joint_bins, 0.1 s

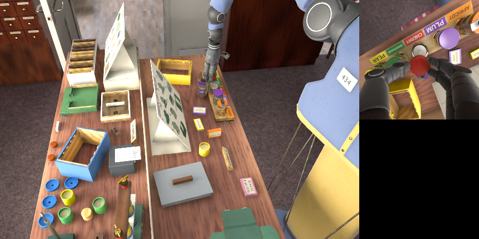R joints 19 115 -89 117 -21 -2 49, 119 -788 922, -1 0 -100, 74 67 -1, 42, tips 0 -33 176, 15 32 178, -15 32 178. Torso joints 886. Base. Camera 838 366 1956, -29 -64 -72, -91 41 0

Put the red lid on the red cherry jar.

128 128 127 129 129 127 128 46 128 128 128 128 128 128 128 128 128 128 128 128 128
